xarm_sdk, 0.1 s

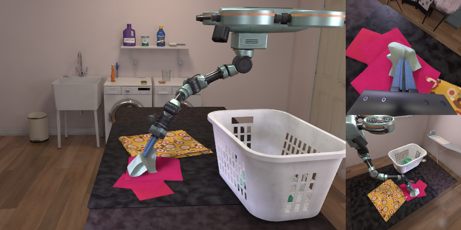R 593 373 1037, 50 36 -79, 59 -81 0, 3. Camera 592 1817 1629, -8 -96 -27, -100 8 2
arm.set_servo_cartesian([592.6, 372.6, 1037.0, 179.7, -38.2, 36.1])
arm.set_gripper_position(33)

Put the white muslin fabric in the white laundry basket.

arm.set_servo_cartesian([592.6, 372.6, 1076.0, 179.6, -38.1, 36.1])
arm.set_gripper_position(52)
